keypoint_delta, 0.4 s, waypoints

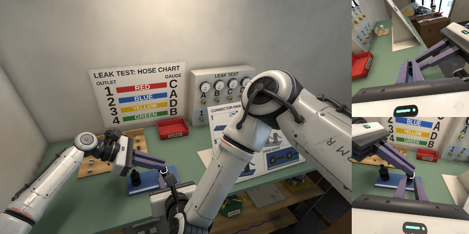R -39 496 362, -25 46 85, 96 1 28, 24. L -52 475 391, 85 52 14, 16 0 -99, 12. Base. Camera 558, 0 56 83, 100 0 0

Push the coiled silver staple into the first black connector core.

R499501499506500502494500498 L500500500500500504501500495 B500500500
